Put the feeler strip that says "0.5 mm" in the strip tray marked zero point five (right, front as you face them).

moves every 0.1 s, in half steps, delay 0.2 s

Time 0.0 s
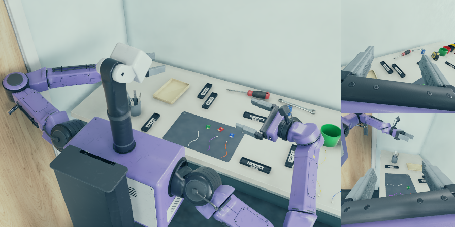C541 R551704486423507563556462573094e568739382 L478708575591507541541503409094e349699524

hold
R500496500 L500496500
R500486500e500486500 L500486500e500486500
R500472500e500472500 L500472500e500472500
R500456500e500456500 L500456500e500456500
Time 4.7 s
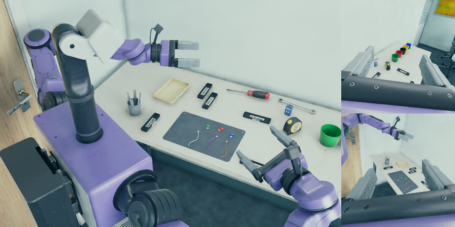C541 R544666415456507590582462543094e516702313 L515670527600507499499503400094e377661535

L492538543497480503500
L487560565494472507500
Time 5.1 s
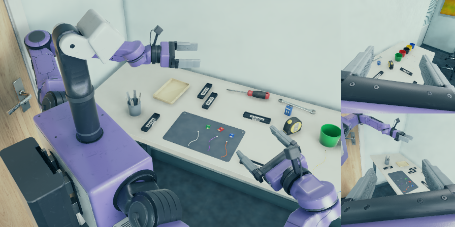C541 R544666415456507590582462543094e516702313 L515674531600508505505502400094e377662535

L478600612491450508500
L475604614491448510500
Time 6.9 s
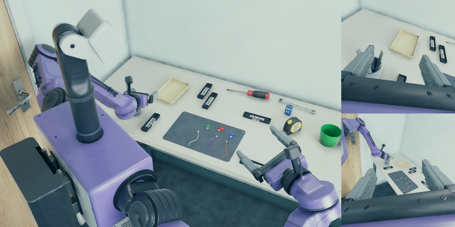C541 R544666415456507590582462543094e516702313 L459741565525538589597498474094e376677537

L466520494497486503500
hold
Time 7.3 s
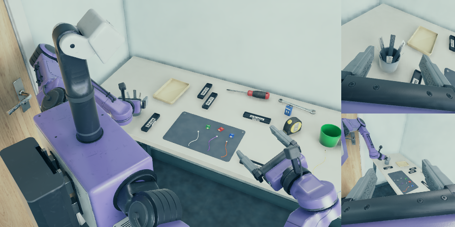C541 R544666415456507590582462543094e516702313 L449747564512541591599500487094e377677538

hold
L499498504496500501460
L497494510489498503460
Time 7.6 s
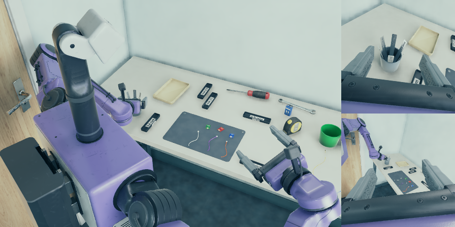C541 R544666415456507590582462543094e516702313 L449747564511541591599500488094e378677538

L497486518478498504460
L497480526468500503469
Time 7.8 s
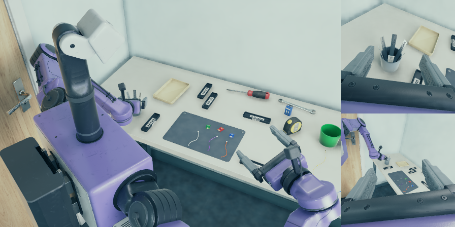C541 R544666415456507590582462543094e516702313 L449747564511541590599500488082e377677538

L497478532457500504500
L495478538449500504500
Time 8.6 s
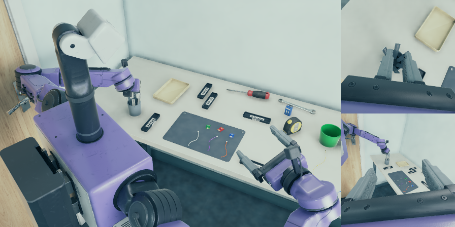C541 R544666415456507590582462543094e516702313 L447743575507578562599501488023e361691527

L500502508485500502500
hold
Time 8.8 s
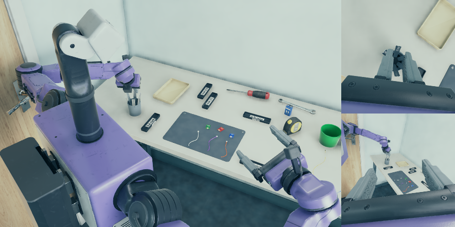C541 R544666415456507590582462543094e516702313 L447744577506585552599500488023e363689529

hold
hold
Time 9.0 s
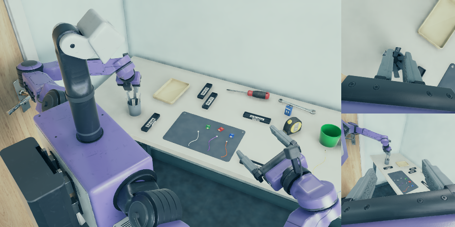C541 R544666415456507590582462543094e516702313 L447744578506588547599500488023e364688529

hold
hold
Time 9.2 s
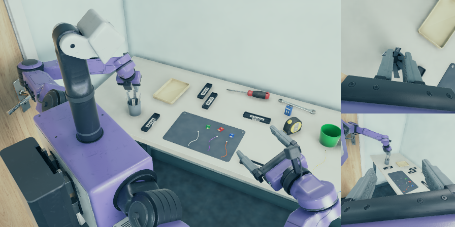C541 R544666415456507590582462543094e516702313 L447744578505588546599500488023e364687530

hold
L498502499
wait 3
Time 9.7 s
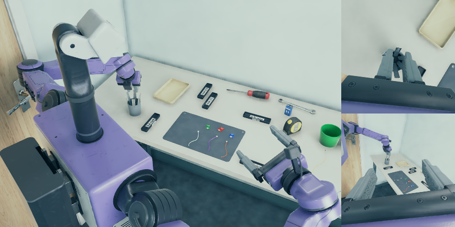C541 R544666415456507590582462543094e516702313 L447744578505588546599500488023e364687530

L499506502
L501512504500502500500
L501522511
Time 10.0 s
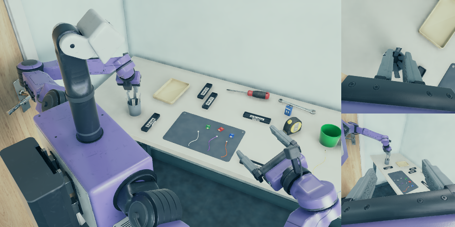C541 R544666415456507590582462543094e516702313 L447744578505588546599500488023e364688529

L502532515
L503538518501502498500
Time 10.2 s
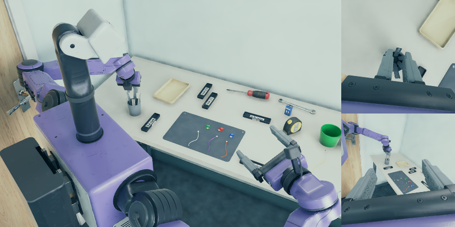C541 R544666415456507590582462543094e516702313 L447745578505588546599500488023e364688530

L503538518
L502530515
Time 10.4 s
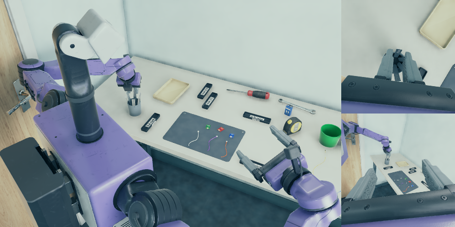C541 R544666415456507590582462543094e516702313 L447747579505588546599500488023e364687530

L501522511
L500512506
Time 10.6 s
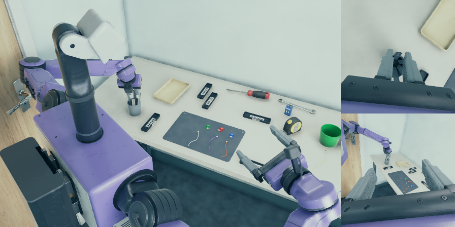C541 R544666415456507590582462543094e516702313 L447751581506588546599500487023e365685531

hold
hold
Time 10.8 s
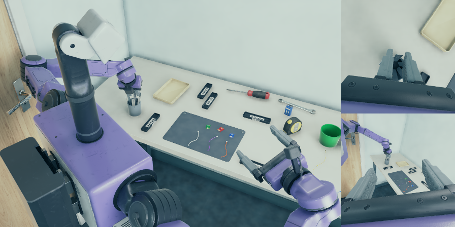C541 R544666415456507590582462543094e516702313 L448753582506588547599500487023e366684532

hold
L500500500500500500486
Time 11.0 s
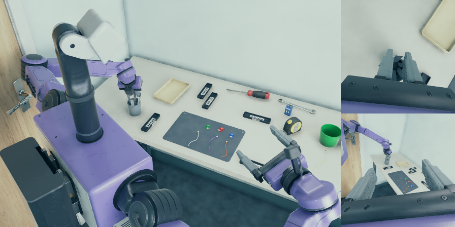C541 R544666415456507590582462543094e516702313 L448753582506588547599500487023e367683532

hold
hold
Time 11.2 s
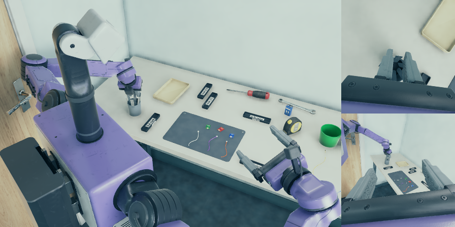C541 R544666415456507590582462543094e516702313 L448754582506588547599500487023e367683532

L500500500500500500496
hold
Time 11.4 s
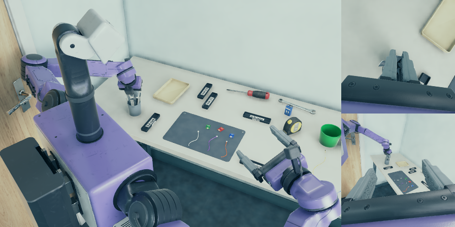C541 R544666415456507590582462543094e516702313 L448754582506588547599500487012e367683532

L500500500500500500496
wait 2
L500488500
L500474500
L500448500
L500424500
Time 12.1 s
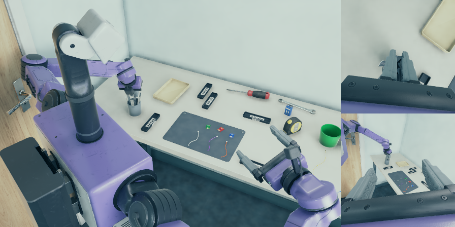C541 R544666415456507590582462543094e516702313 L448753582506588547599500487012e367684532

L502400501
L503386497
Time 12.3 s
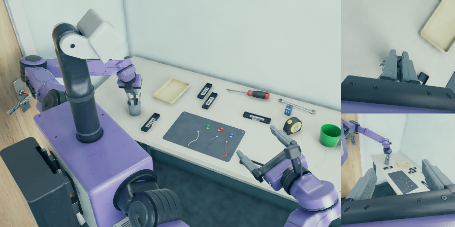C541 R544666415456507590582462543094e516702313 L448750582507588547599500487012e366685531

L514390487496496499500
L531408473490492497500
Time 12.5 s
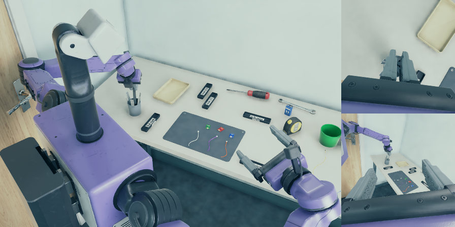C541 R544666415456507590582462543094e516702313 L448743582507588547599499487012e365686530

L558440452485484494500
L582470434479478492500
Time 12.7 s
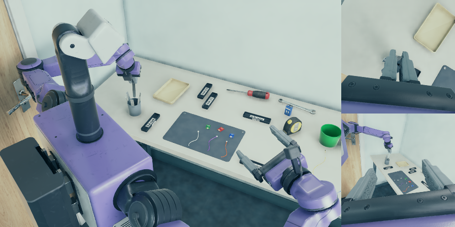C541 R544666415456507590582462543094e516702313 L448733582507588546599499487012e365686530

L603494419474472488500
L614510410471470485500
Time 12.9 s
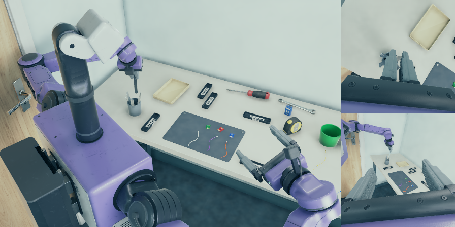C541 R544666415456507590582462543094e516702313 L452727579506590544600497491012e367680533

L622518404468468482500
L625522399468468482500
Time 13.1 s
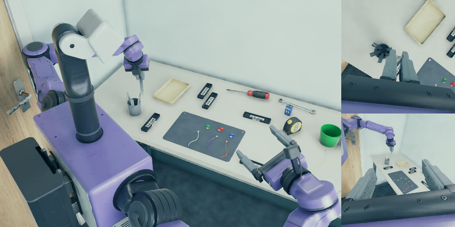C541 R544666415456507590582462543094e516702313 L459726573506592539600495498012e374671536

L626522397466468482500
L626522397466468482500
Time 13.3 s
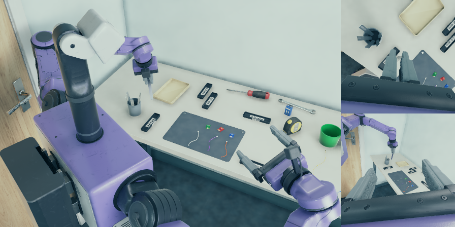C541 R544666415456507590582462543094e516702313 L469727565506595532599491508012e383663538

L626522397466468482500
L625524399468468482500
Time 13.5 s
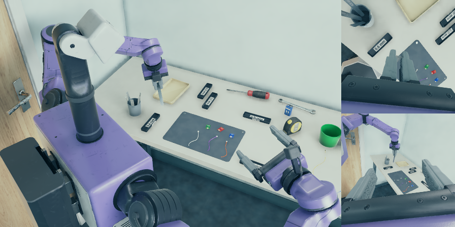C541 R544666415456507590582462543094e516702313 L479729557508597524598488518012e392659539

L625528401468468482500
L627530401468468482500
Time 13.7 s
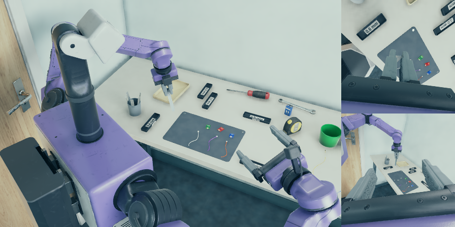C541 R544666415456507590582462543094e516702313 L489730549510598516595486528012e401658540

L626532403468468482500
L624534403468466482500
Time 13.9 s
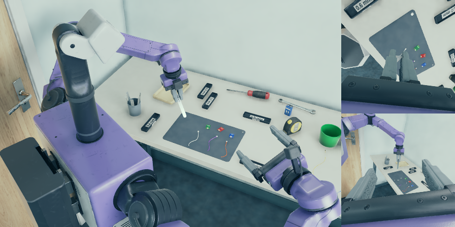C541 R544666415456507590582462543094e516702313 L499732541513599508591484538012e410658540

L624534403468466482500
L624534403468466480500
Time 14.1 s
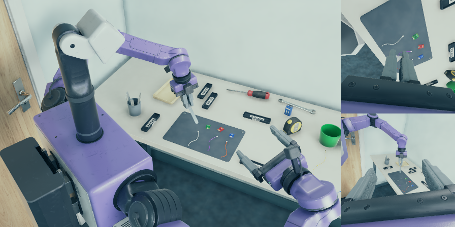C541 R544666415456507590582462543094e516702313 L509735533517599501587484547012e418660540

L625534405470468481500
L625536405470468481500
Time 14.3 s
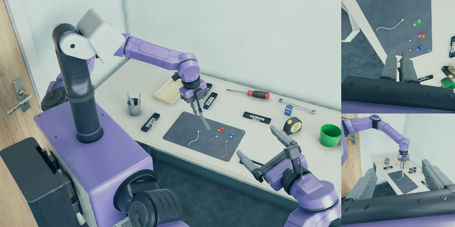C541 R544666415456507590582462543094e516702313 L518738525521598494581486556012e426663539

L622536408470468483500
L617540411470468483500
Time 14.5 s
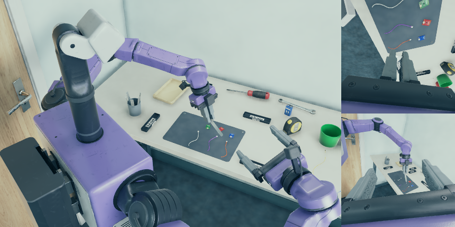C541 R544666415456507590582462543094e516702313 L528740517527596488575487565012e433667537

L606548421471470483500
L593556431473472484500
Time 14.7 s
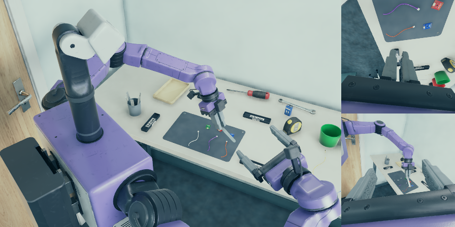C541 R544666415456507590582462543094e516702313 L538743510532593483569490572012e441671534

L574562446477476487500
L558560458482480489500
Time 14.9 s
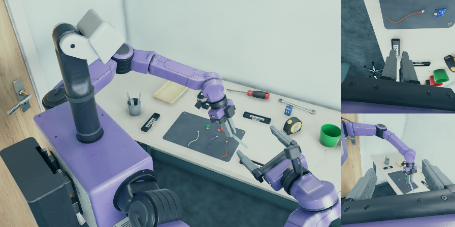C541 R544666415456507590582462543094e516702313 L547747503537590478562493578012e447676531

L541550472488484490500
L528536481492490493500
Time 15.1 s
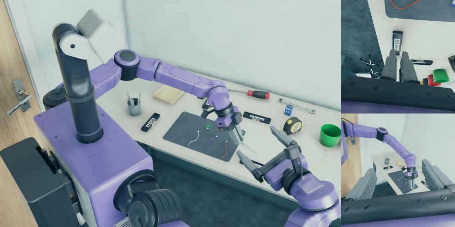C541 R544666415456507590582462543094e516702313 L554751498542587475556497583012e452681528

L515522492
hold
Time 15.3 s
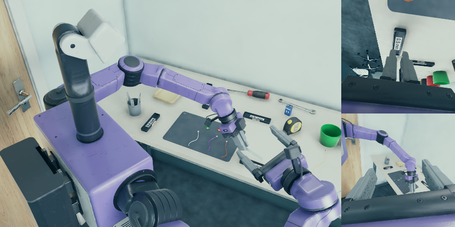C541 R544666415456507590582462543094e516702313 L558756495545585473552499585012e454686525

hold
hold
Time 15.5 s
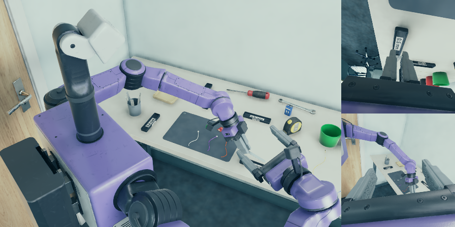C541 R544666415456507590582462543094e516702313 L560758494547584473551500586012e455688524

hold
L502506499500498500500
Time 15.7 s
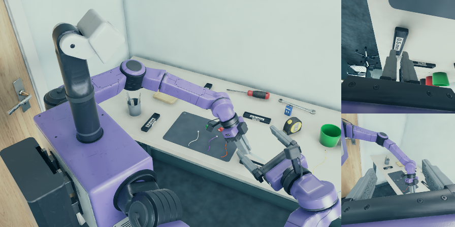C541 R544666415456507590582462543094e516702313 L560759494547584473550500586012e455688524

L507514496
L512526493
L515536492
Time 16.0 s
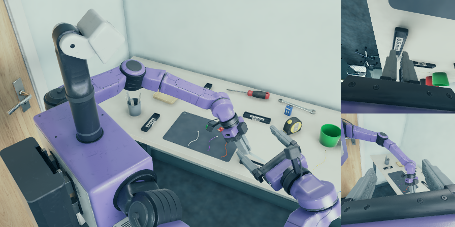C541 R544666415456507590582462543094e516702313 L560759494547584473550500587012e455688524

L513540491
L507538496501498498500
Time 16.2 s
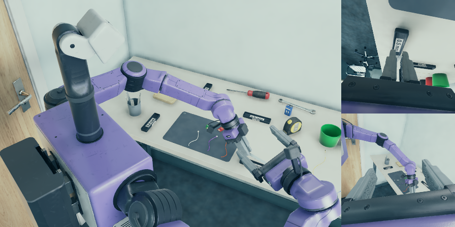C541 R544666415456507590582462543094e516702313 L561761493547584473550500587012e456689523

L503530497
L500522500
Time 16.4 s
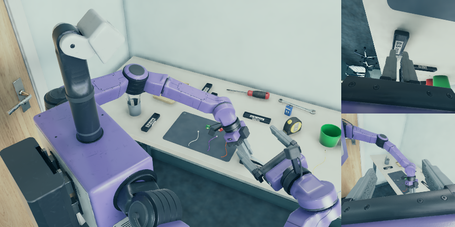C541 R544666415456507590582462543094e516702313 L562764492547584473550500587012e458692521

hold
hold
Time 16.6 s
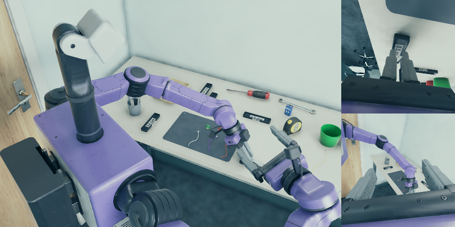C541 R544666415456507590582462543094e516702313 L562767492548584473549500587012e458693520

hold
L500502500499500502515
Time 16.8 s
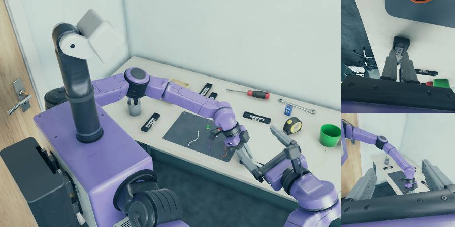C541 R544666415456507590582462543094e516702313 L562768492548584473549500587012e458694520

L500502500499500502514
hold
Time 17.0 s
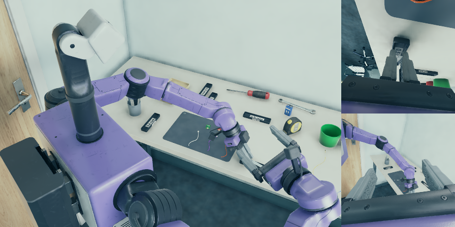C541 R544666415456507590582462543094e516702313 L562768492548583473549500587012e458694520

hold
L500498500
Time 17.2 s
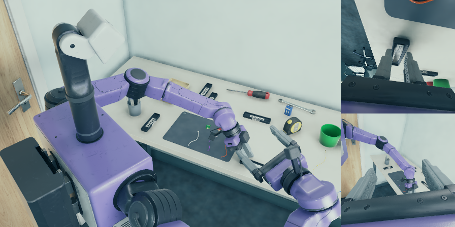C541 R544666415456507590582462543094e516702313 L562768492548584473549500587026e458694520

L498492501
L498484501500500500540
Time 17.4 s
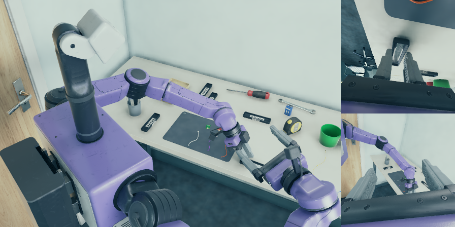C541 R544666415456507590582462543094e516702313 L563768492548584473549500587026e458694520

L494468505500500500540
L492452506501500498540
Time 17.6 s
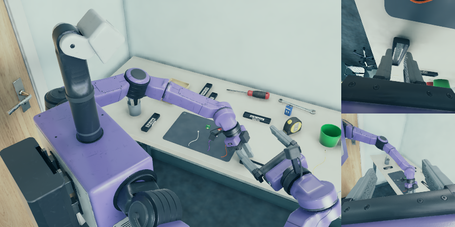C541 R544666415456507590582462543094e516702313 L562768492548584473549500587026e458694520

L487434509501500498532
L481422509
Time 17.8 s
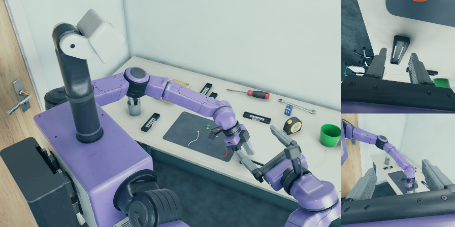C541 R544666415456507590582462543094e516702313 L562766492547584473549500587062e458693521

L478408512
L473402513
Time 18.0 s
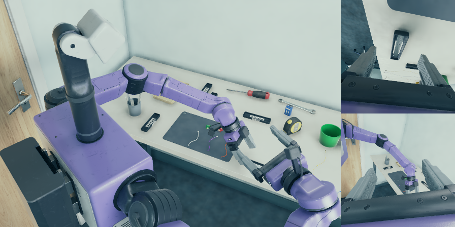C541 R544666415456507590582462543094e516702313 L561761493548584473549500587094e456690523

L473404515
L475414514
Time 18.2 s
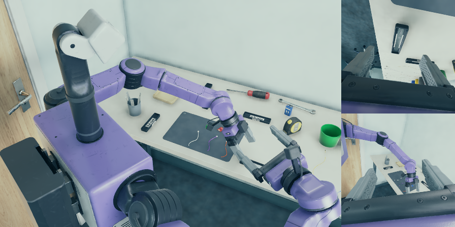C541 R544666415456507590582462543094e516702313 L560754494548583474549499587094e454686525

L480434511
L488454507
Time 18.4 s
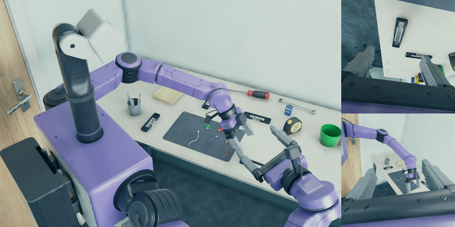C541 R544666415456507590582462543094e516702313 L558746495549583474549499587094e451681528

L493474504
hold
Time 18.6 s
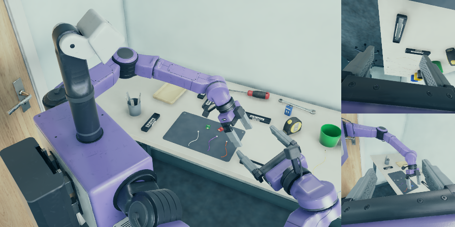C541 R544666415456507590582462543094e516702313 L556740496548583474549499587094e449678530

hold
hold
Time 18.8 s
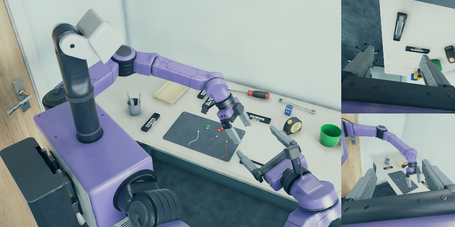C541 R544666415456507590582462543094e516702313 L555737496548583473549499587094e448676530

hold
hold
